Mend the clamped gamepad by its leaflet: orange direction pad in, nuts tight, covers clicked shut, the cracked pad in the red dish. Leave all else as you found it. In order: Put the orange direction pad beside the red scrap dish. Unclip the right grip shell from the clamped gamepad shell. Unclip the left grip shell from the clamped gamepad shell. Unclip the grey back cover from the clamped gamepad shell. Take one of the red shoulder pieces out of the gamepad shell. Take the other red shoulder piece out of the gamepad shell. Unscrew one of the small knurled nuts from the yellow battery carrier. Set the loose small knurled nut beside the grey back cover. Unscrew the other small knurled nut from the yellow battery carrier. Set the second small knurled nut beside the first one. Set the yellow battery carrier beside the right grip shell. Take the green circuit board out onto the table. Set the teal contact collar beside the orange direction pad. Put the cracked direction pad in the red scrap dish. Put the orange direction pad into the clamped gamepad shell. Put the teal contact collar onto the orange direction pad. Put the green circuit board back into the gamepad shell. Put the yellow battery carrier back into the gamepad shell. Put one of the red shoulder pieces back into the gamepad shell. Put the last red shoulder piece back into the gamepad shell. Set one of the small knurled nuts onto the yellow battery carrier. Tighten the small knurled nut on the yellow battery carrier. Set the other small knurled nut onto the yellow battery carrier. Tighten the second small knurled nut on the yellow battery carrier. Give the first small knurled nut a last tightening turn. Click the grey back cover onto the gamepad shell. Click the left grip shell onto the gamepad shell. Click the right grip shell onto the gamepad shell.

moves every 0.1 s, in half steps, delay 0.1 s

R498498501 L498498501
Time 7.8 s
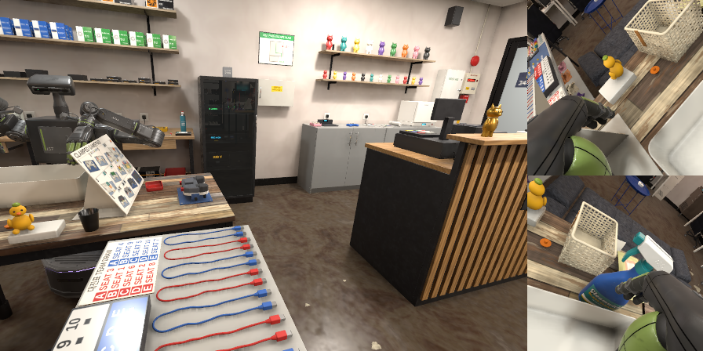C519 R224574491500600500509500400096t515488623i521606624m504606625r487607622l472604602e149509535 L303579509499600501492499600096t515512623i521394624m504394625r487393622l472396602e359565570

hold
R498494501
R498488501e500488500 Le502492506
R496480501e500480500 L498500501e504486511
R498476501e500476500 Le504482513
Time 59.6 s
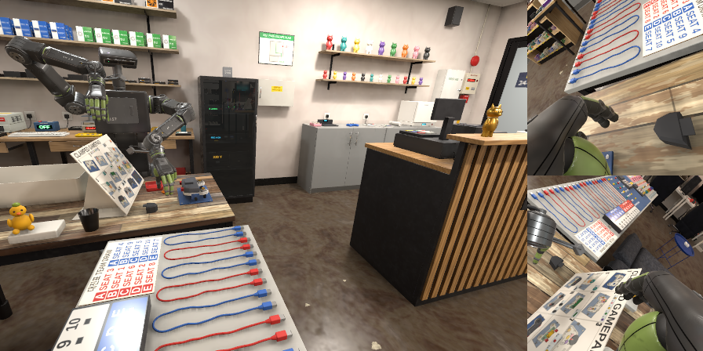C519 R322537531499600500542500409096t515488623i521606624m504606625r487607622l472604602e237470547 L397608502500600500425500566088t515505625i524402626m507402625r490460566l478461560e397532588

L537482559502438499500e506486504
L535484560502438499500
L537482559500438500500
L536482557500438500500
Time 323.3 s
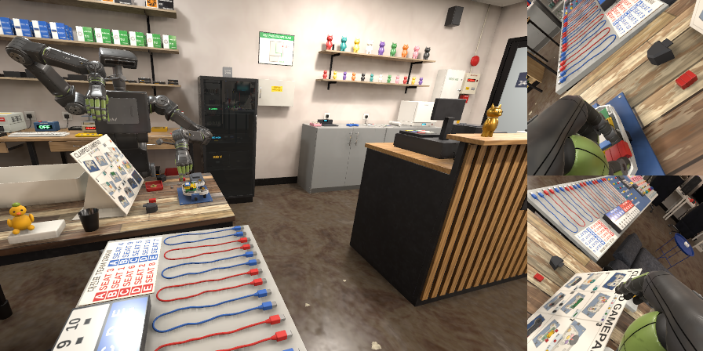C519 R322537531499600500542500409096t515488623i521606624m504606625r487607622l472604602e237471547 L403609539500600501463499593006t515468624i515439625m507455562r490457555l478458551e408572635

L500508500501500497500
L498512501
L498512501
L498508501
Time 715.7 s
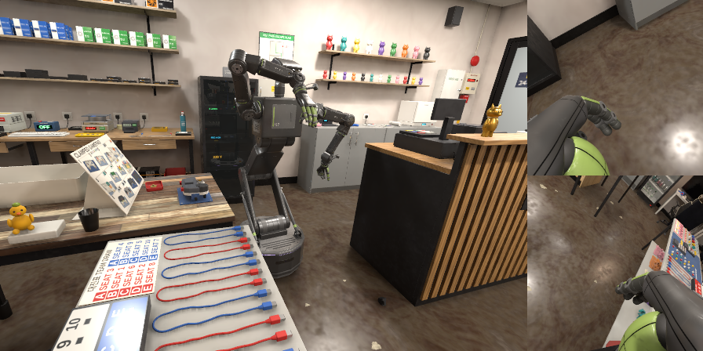C519 R554536551500600500541500409096t515488623i521606624m504606625r487607622l472604602e469471566 L632660713528596494526486404061t515491624i523416626m507416625r490460566l478461560e649543694

B524499500
B530499500
B535499499
B539499499
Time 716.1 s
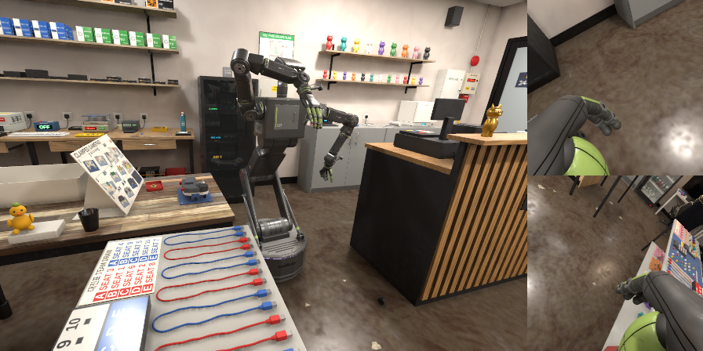C519 R559537540499600500541500409096t515488623i521606624m504606625r487607622l472604602e473471557 L636660702528596494526486404061t515491624i523416626m507416625r490460566l478461560e652543685

B544499500
B548498500
B552498500
B556498499
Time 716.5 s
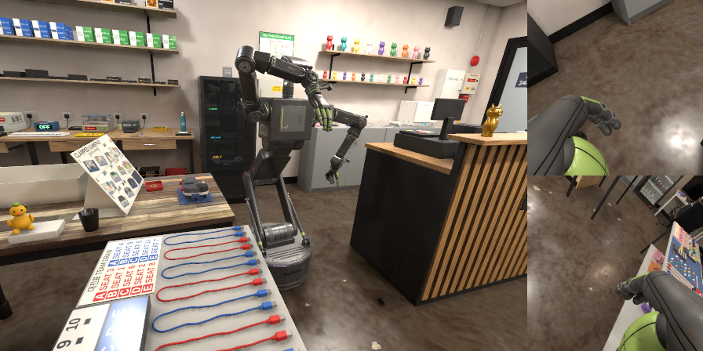C519 R566537522499600500541500409096t515488623i521606624m504606625r487607622l472604602e480471540 L644660684528596494526486404061t515491624i523416626m507416625r490460566l478461560e659543667

B560498499
B562498500
B564498500
B566498500
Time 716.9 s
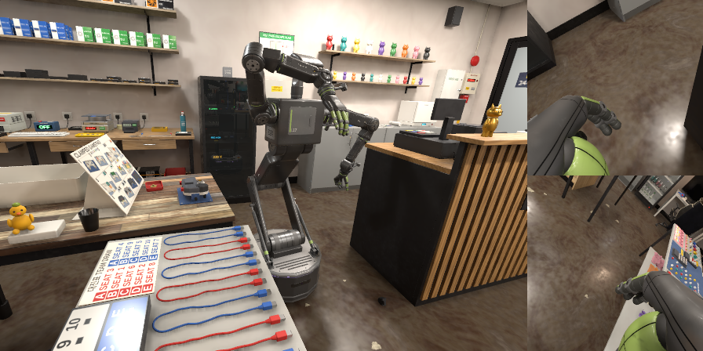C519 R576537497499600500541500409096t515488623i521606624m504606625r487607622l472604602e489471516 L654660659528596494526486404061t515491624i523416626m507416625r490460566l478461560e669543644

B568497499
B568497499
B568498499
B568498500
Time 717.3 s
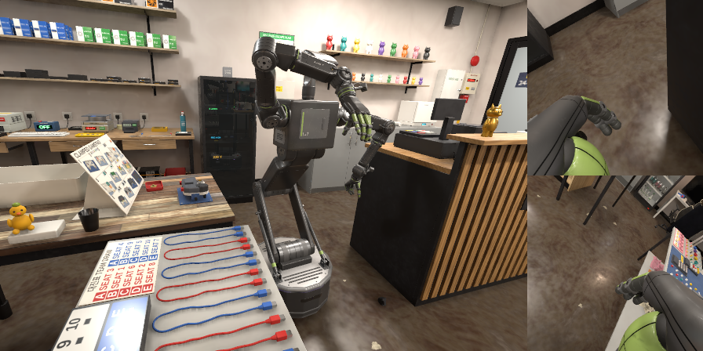C519 R586537470499600500541500409096t515488623i521606624m504606625r487607622l472604602e500471489 L665660631528596494525486404061t515491624i523416626m507416625r490460566l478461560e680543616

B567498500
B566498500
B564498499
B561497499
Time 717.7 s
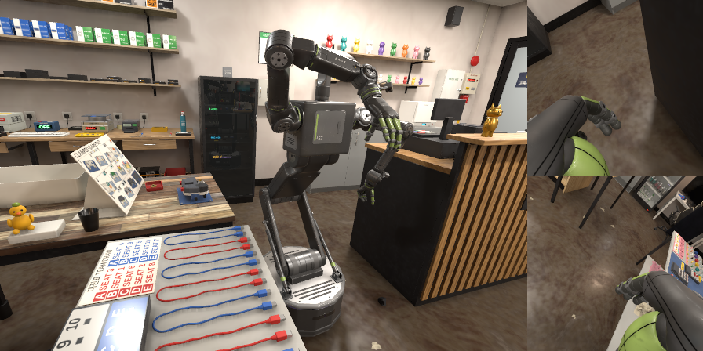C519 R598537443499600500541500409096t515488623i521606624m504606625r487607622l472604602e511471462 L676660604528596494525486404061t515491624i523416626m507416625r490460566l478461560e691543589

B558498499
B555498500
B551498500
B547498500
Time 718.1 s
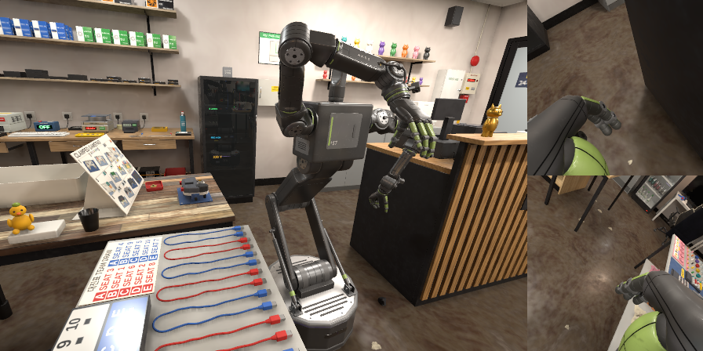C519 R606537419499600500541501409096t515488623i521606624m504606625r487607622l472604602e520471438 L685660581528596494525486404061t515491624i523416626m507416625r490460566l478461560e700543565

B542499500
B538499500
B533499499
B527499499
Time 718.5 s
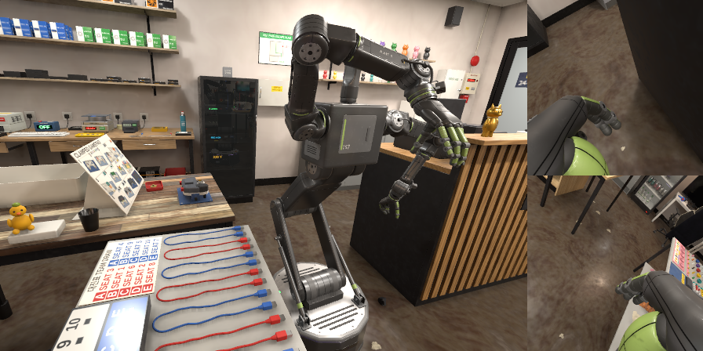C519 R613537403499600500541501409096t515488623i521606624m504606625r487607622l472604602e527471421 L692660564528596494525486404061t515491624i523416626m507416625r490460566l478461560e707543547

B521499500
B515499500
B510500500
hold
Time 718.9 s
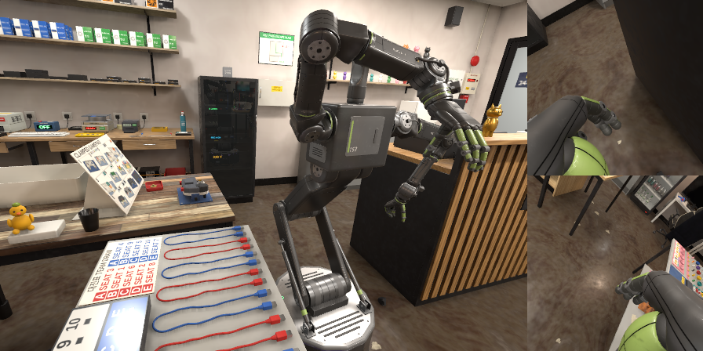C519 R616537395499600500540501409096t515488623i521606624m504606625r487607622l472604602e531471412 L695660556528596494525487404061t515491624i523416626m507416625r490460566l478461560e711543538

hold
hold
hold
hold
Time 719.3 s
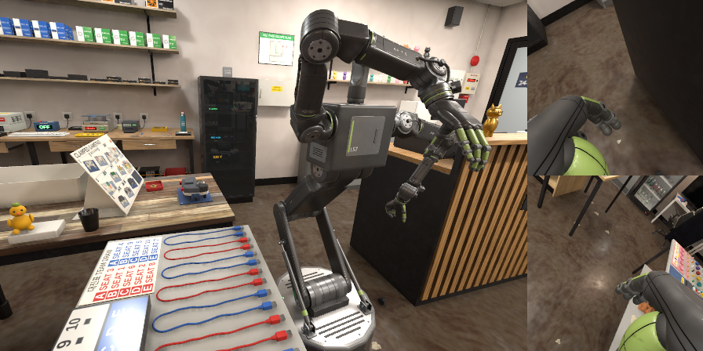C519 R616537395499600500541500409096t515488623i521606624m504606625r487607622l472604602e531471411 L695660556528596494525486404061t515491624i523416626m507416625r490460566l478461560e712543537

hold
hold
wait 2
R497500499
R497506499e502506499 L497504499e500506500
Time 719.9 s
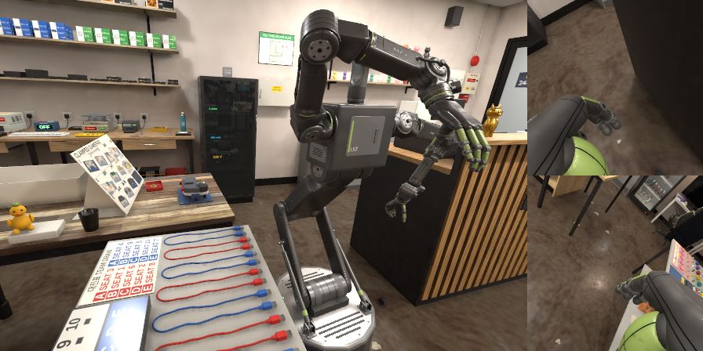C519 R616537394499600500540500409096t515488623i521606624m504606625r487607622l472604602e531471411 L695660556528596494525486404061t515491624i523416626m507416625r490460566l478461560e712543537

R497514499e502514499 L497512499e500514500
R497520499e501522502 L500520500e500522500
R498526501e501528502 L500526500e500528500
R498532501e503534501 L500532500e500534500
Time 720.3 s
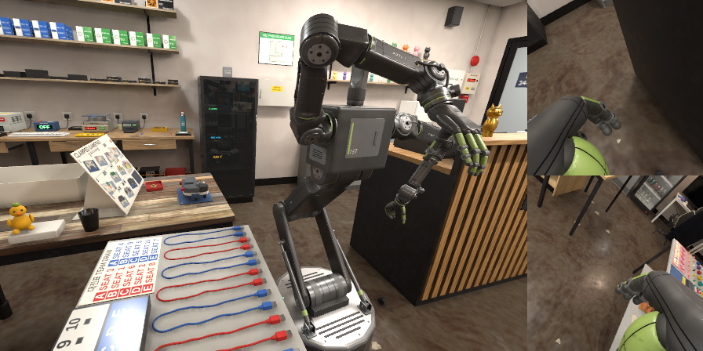C519 R616540394499600500541500409096t515488623i521606624m504606625r487607622l472604602e531474411 L695663556528596494525486404061t515491624i523416626m507416625r490460566l478461560e711546537

R497538499e502540499 L498538501e500540500
R497544499e502542499 L497544499e499546498
R497550499e503544497 L497548499e499550496
R499548498e503542497 L499546498e499548498
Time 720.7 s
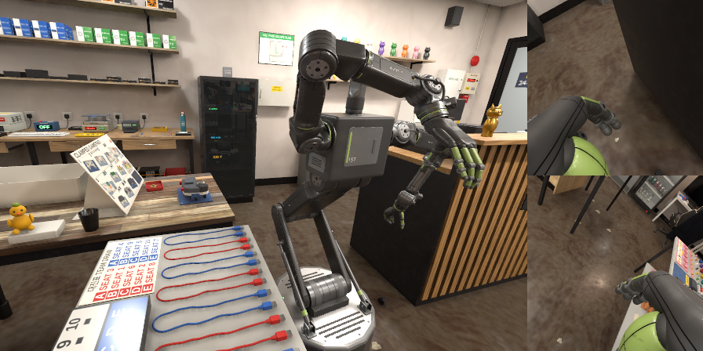C519 R616548395499600500541500409096t515488623i521606624m504606625r487607622l472604602e531482411 L695672556528596494525486404061t515491624i523416626m507416625r490460566l478461560e711555537

R499542498e502540499 L499540498e500542500
R499538498e501540502 L500536500e500538500
R497540499e501542502 L498538501e500542500
R497542499e500542500 L497542499e500544500
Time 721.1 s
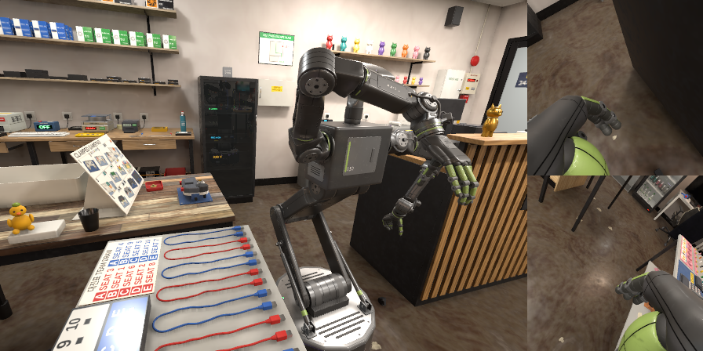C519 R616559394499600500541500409096t515488623i521606624m504606625r487607622l472604602e532491410 L695682556528596494525486404061t515491624i523416626m507416625r490460566l478461560e711565536

R497538499e500540500 L497538499e500540500
R499538498e502540499 L500538500e500540500
R499538498e503540501 L500536500e500538500
R499542498e502542499 L499540498e500542500
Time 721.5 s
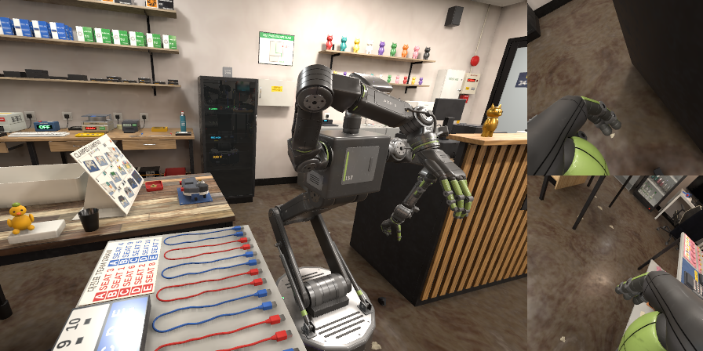C519 R616567395499600500541500409096t515488623i521606624m504606625r487607622l472604602e531500410 L695691556528596494525486404061t515491624i523416626m507416625r490460566l478461560e711574536

R497540499e500540500 L499538498e500540500
R497538499e500540500 L500536500e500540500
R499536498e501538502 L500536500e501538502
R499542498e503540501 L499540498e500542500
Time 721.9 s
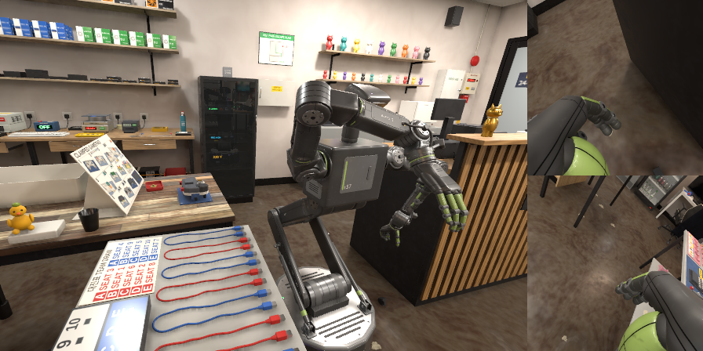C519 R616576395499600500541500409096t515488623i521606624m504606625r487607622l472604602e531509410 L695700556528596494525486404061t515491624i523416626m507416625r490460566l478461560e711583536

R499542498e502542499 L499540498e500542500
R497540499e500542500 L499538498e500540500
R497540499e500542500 L498540501e500542500
R499540498e500542500 L500540500e500542500
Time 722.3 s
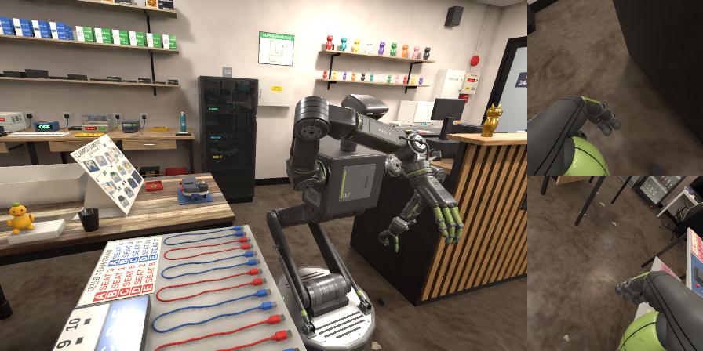C519 R616585395499600500541500409096t515488623i521606624m504606625r487607622l472604602e531518410 L695709556528596494525486404061t515491624i523416626m507416625r490460566l478461560e711592536

R499542498e502542499 L499540498e500542500
R499542498e503540501 L499538498e500540500
R499542498e502540499 L497540499e500542500
R499540498e500540500 L500538500e500540500
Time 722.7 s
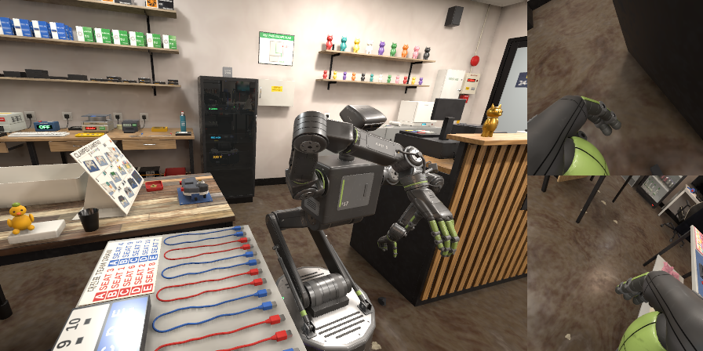C519 R616595395499600500541500409096t515488623i521606624m504606625r487607622l472604602e532527410 L695718556528596494525486404061t515491624i523416626m507416625r490460566l478461560e711601536

R499540498e500540500 L500538500e500540500
R497538499e501540502 L500536500e500538500
R497540499e500540500 L499540498e500542500
R499538496e500540500 L499536498e500540500
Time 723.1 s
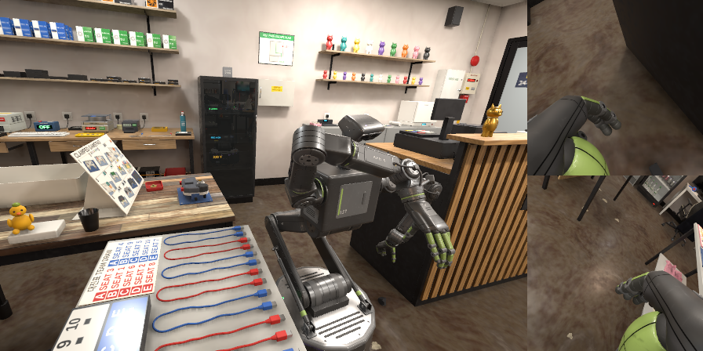C519 R616603395499600500541500409096t515488623i521606624m504606625r487607622l472604602e532536410 L695727556528596494525486404061t515491624i523416626m507416625r490460566l478461560e711610536

R499540496e502540499 L500538500e500540500
R499538498e501538502 L500536500e500538500
R499542498e503540501 L499538498e500542500
R499542498e502542499 L499540498e500542500
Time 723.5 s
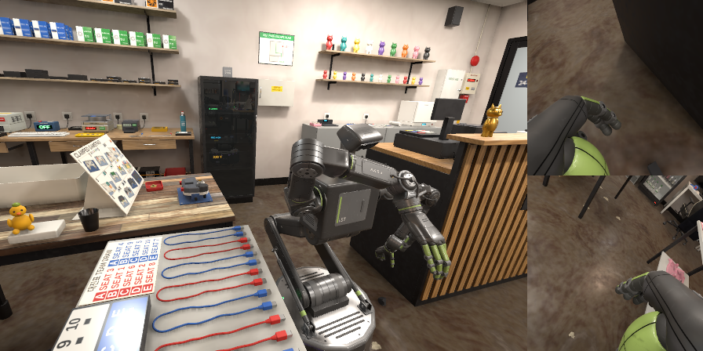C519 R616612395499600500541500409096t515488623i521606624m504606625r487607622l472604602e531545410 L695735556528596494525486404061t515491624i523416626m507416625r490460566l478461560e711618536

R499540498e500542500 L500538500e500540500
R499538498e500542500 L500538500e500540500
R499536498e501540502 L499534498e501538502
R499532498e499538503 L497530499e501534504
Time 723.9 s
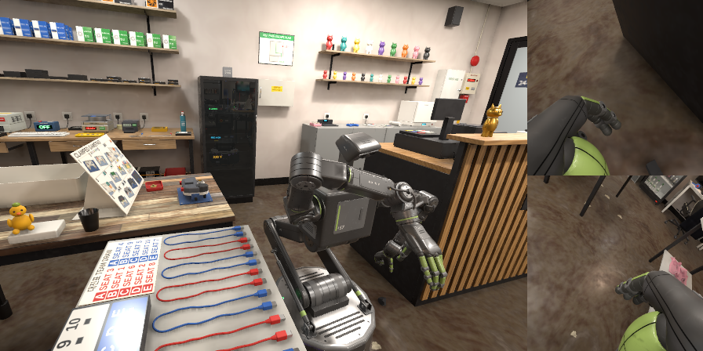C519 R616621395499600500541500409096t515488623i521606624m504606625r487607622l472604602e531554410 L695744556528596494525486404061t515491624i523416626m507416625r490460566l478461560e711627536

R499526498e499532504 L500524500e501526504
R499518498e501522502 L500516500e501518502
R499512498e500512500 L500508500
hold
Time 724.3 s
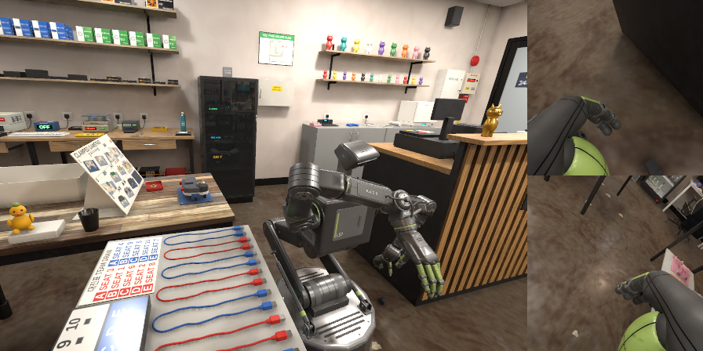C519 R616626395499600500540500409096t515488623i521606624m504606625r487607622l472604602e531561411 L695750556528596494525486404061t515491624i523416626m507416625r490460566l478461560e712633537

hold
hold
Li500498500m500501500
Lt500505501i498493501m499513496
Lt500513500i495485500m498530480
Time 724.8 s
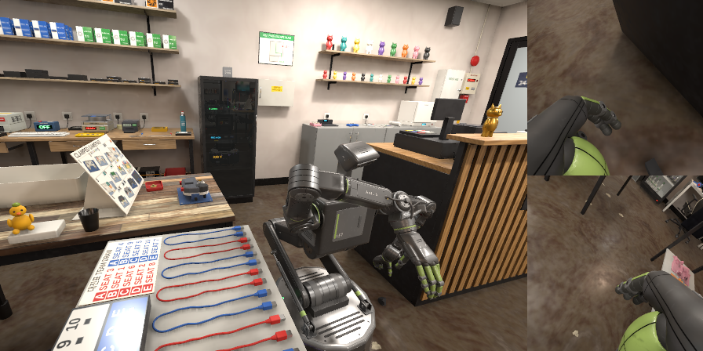C519 R616627395499600500541500409096t515488623i521606624m504606625r487607622l472604602e531562411 L695750556528596494525486404061t515491624i523416626m507416625r490460566l478461560e712634537

Lt500518499i493482498m499535462
Lt501516498i494487497m501526460
Li496493498
Lt500504499
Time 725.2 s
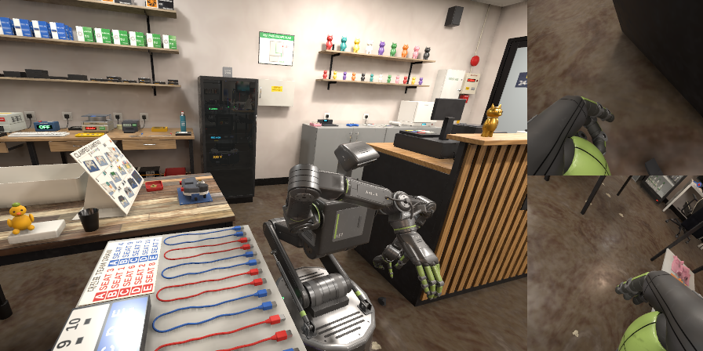C519 R616627395499600500541500409096t515488623i521606624m504606625r487607622l472604602e531562411 L695750556528596494525486404069t515509624i517397624m505453590r490460566l478461560e712634537

Lm500502493
Lt500498501i500501501m500500494
L504520499t500483502i500512502m500500496
L508550497t500487502i500512502
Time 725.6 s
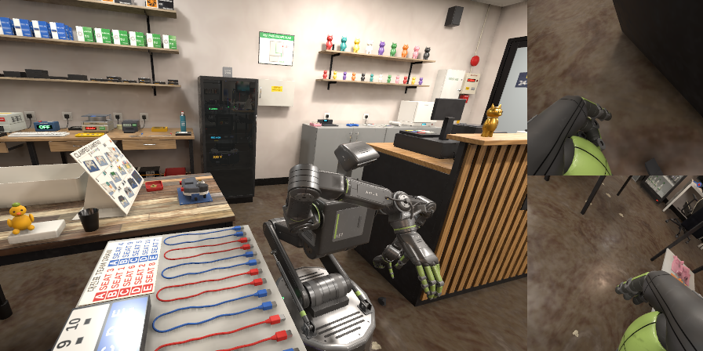C519 R616627395499600500541500409096t515488623i521606624m504606625r487607622l472604602e531562411 L695751556528596494525486404072t515512623i515394624m506457576r490460566l478461560e712634537

L511570496t500488500i500512500
L511576496t500495500
L512574498i500501498
L512574498t500497498i500500499
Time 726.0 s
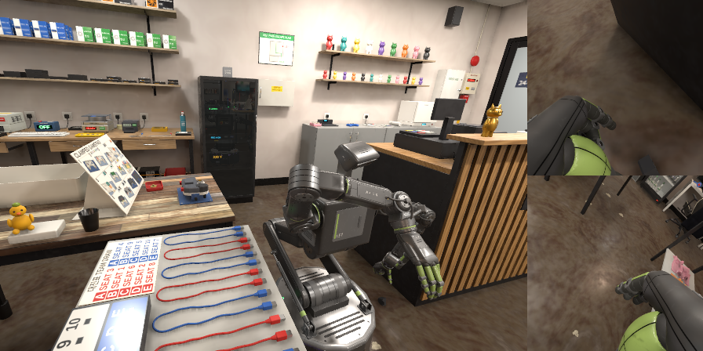C519 R616627395499600500541500409096t515488623i521606624m504606625r487607622l472604602e531562411 L697764555528596493525486404048t515496626i515411626m506456575r490460566l478461560e710646532

L512574498t500499499i500505500
L510574499502500499500t500497500i500505500
L512574498t500499500i500501500
L512574498t501484499i501513499m500500498r500500499l501499499
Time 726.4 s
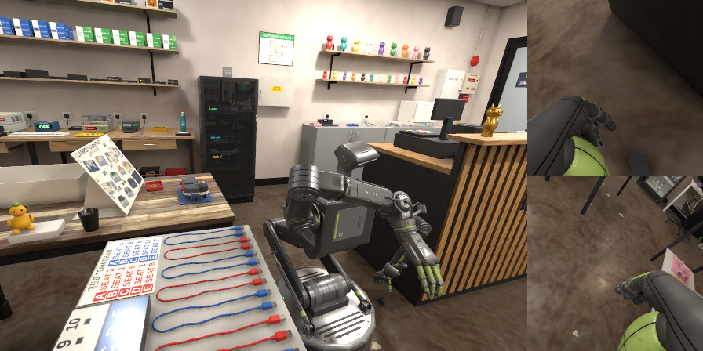C519 R616627395499600500541500409096t515488623i521606624m504606625r487607622l472604602e531562411 L700781555529596494525486404045t515494624i515414625m506456575r490460566l478461560e704660527

L509552497t500497500i500501500m500500499r500500501l501500500
L504522499t500486499i501515499m500500498r500500499l500500499
Lt499505500i499494500m500500501r500500501l500500501
hold
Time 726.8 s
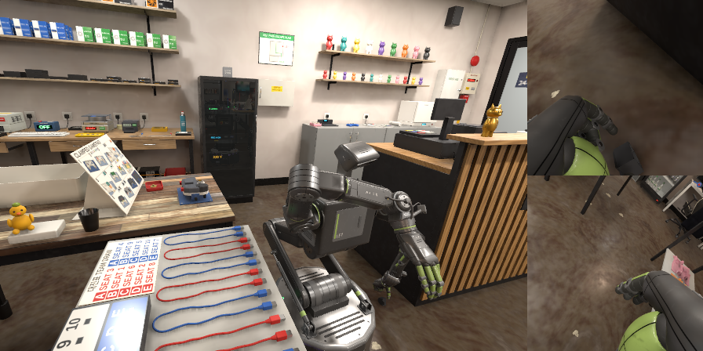C519 R616627395499600500541500409096t515488623i521606624m504606625r487607622l472604602e531562411 L702793555529596494525486404033t515486624i516421625m506456573r490460566l479461559e697671523

Lt500508500
Li500497500
hold
hold
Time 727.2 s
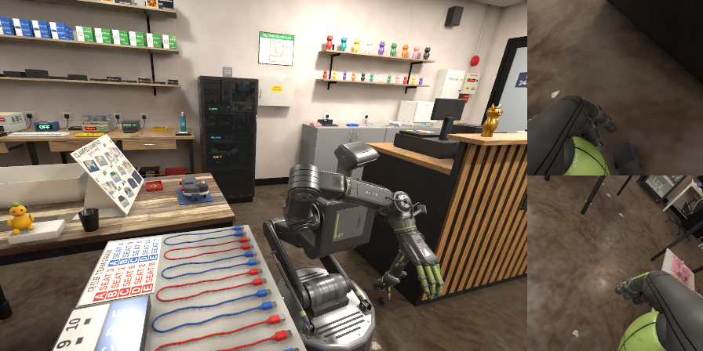C519 R616627395499600500541500409096t515488623i521606624m504606625r487607622l472604602e531562411 L702793555529596494525486404040t515490624i515416625m506456574r490460566l479461560e697671523

hold
L502496499
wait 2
L500500500
L499514498500498500500
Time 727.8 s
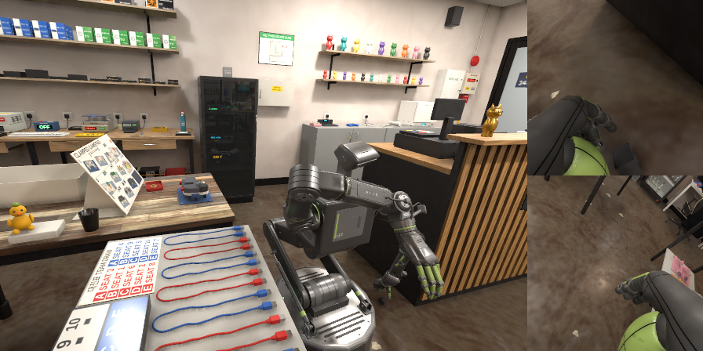C519 R616627395499600500541500409096t515488623i521606624m504606625r487607622l472604602e531562411 L702792555529596494525486404040t515491624i515416625m506456574r490460566l479461560e697671523

L499528498
L499534498
L500530500
L498528501
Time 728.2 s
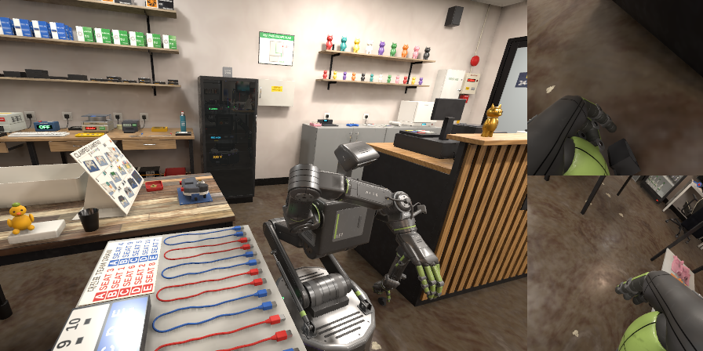C519 R616627395499600500541500409096t515488623i521606624m504606625r487607622l472604602e531562411 L702799555529596494526486405040t515491624i515416625m506456574r490460566l479461560e693676522

L500524500
L500518500
L500512500
L498508501
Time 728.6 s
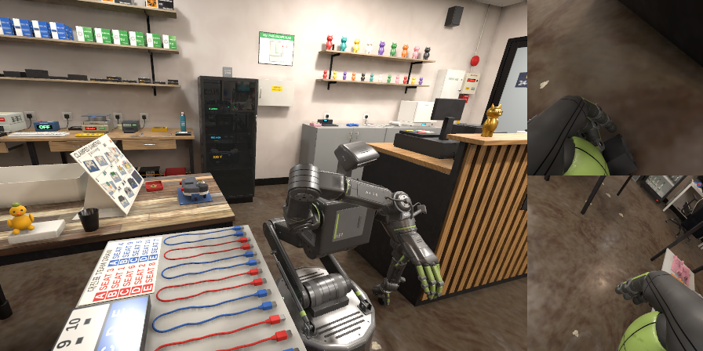C519 R616627395499600500541500409096t515488623i521606624m504606625r487607622l472604602e531562411 L702804555529596494526486405040t515491624i515416625m506456574r490460566l479461560e686682521

L500506500
hold
hold
hold
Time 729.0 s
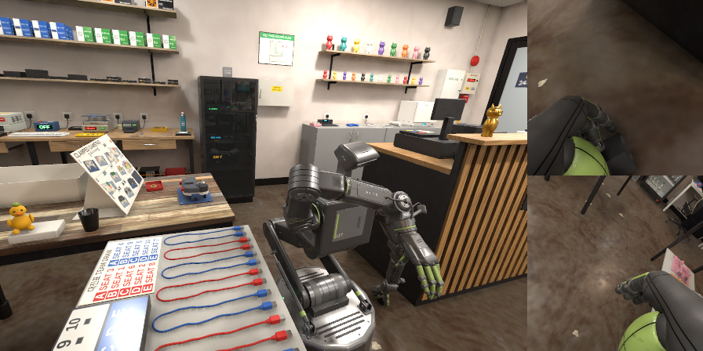C519 R616627395499600500540500409096t515488623i521606624m504606625r487607622l472604602e531562411 L702805555529596494526486405040t515491624i515416625m506456574r490460566l479461560e683684521

Lt500487500i500512500
hold
Lt500488500i500512500
Lt501500500i500502500l500500499
Lt501496499i501507499m500500498r500500498l500500498
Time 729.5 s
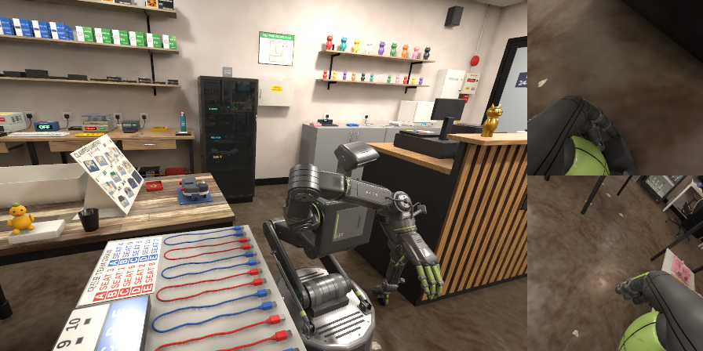C519 R616627395499600500541500409096t515488623i521606624m504606625r487607622l472604602e531562411 L702805555529596494526486405024t515480624i515426626m506456574r490460566l479461560e683684521

Lt501489498i502513497m500500497r500500497l501500497
Lt500486497i501514497m500500497
Lt500484497i501515497m500500497r500500497l501499497
Lm500500497r500500497
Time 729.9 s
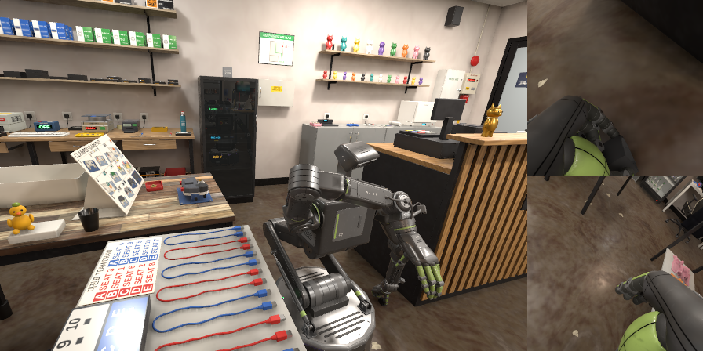C519 R616627395499600500541500409096t515488623i521606624m504606625r487607622l472604602e531562411 L702805555529596494526486405023t516480624i516428625m506456572r490460564l479461557e683684521

Li502515497m500500497l500500498
Lm500500497r500500497l500500498
Lm500500497l500500498
hold
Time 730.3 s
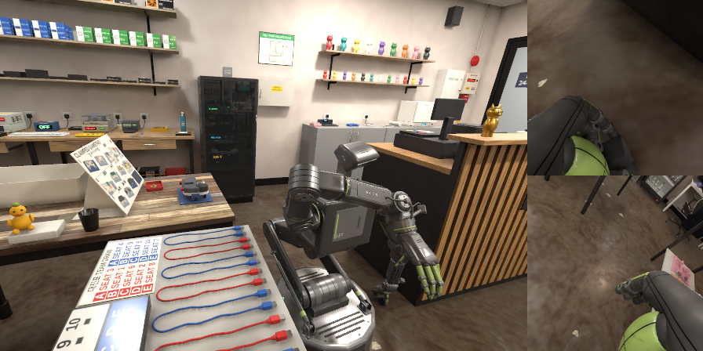C519 R616627395499600500541500409096t515488623i521606624m504606625r487607622l472604602e531562411 L702805555529596494526486405022t515479624i515428625m506456568r490460561l479460555e683684521

Lm500500497r500499497l500499498
hold
L500496500
L500492500m500499498r500499499l500499499
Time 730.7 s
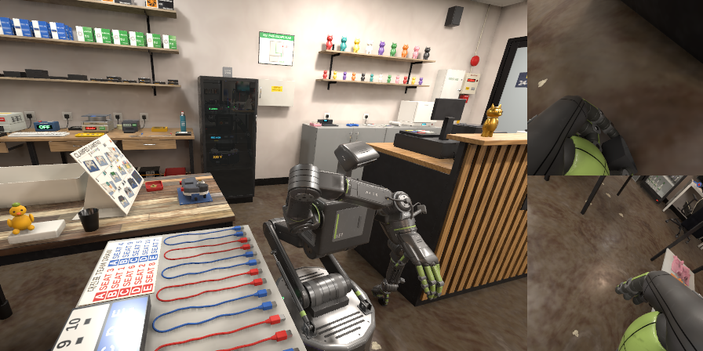C519 R616627395499600500541500409096t515488623i521606624m504606625r487607622l472604602e531562411 L702805555529596494526486405022t515479624i515428625m506456564r490459558l479459552e683684521

L500488500
L502482499
L499476498t502485497r499499499l500500499
L500472500
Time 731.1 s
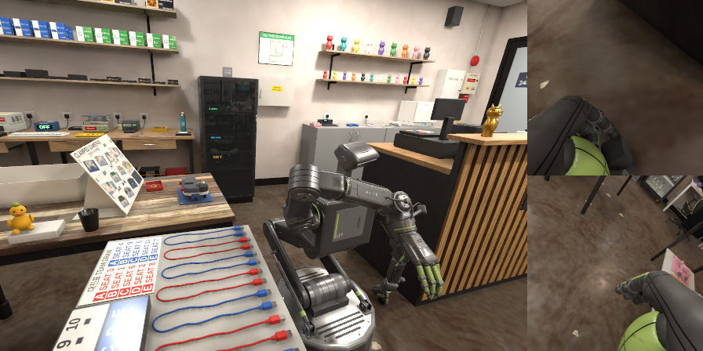C519 R616627395499600500541500409096t515488623i521606624m504606625r487607622l472604602e531562411 L702803555529596494526486404022t515479624i515428625m506455563r490458557l478458551e686681521

L500468500
L500464500e534468495
L500470500e526476495
hold
